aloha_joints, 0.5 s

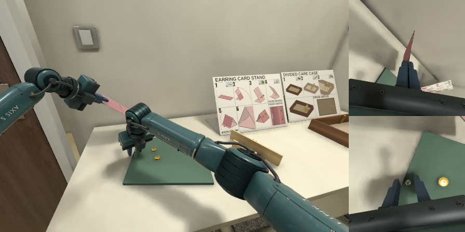R joints 77 -12 -66 50 -126 78 24, 593 140 39, 35 24 -91, 55 -84 -1, 31. L joints 77 44 -50 77 -108 62 65, 686 260 216, 75 -36 -56, 27 -61 75, 1. Torso joints 261. Base. Camera 121 -3 420, 90 -3 -44, -3 -100 0
[1.352, 0.767, -0.870, 1.351, -1.882, 1.081, 1.127, 0.01, 1.351, -0.209, -1.159, 0.872, -2.200, 1.365, 0.416, 0.28, 0.261, 0.000, 0.000, 0.000]

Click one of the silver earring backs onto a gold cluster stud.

[1.352, 0.768, -0.870, 1.351, -1.882, 1.080, 1.127, 0.00, 1.336, -0.211, -1.168, 0.863, -2.206, 1.345, 0.412, 0.29, 0.261, 0.000, 0.000, 0.000]
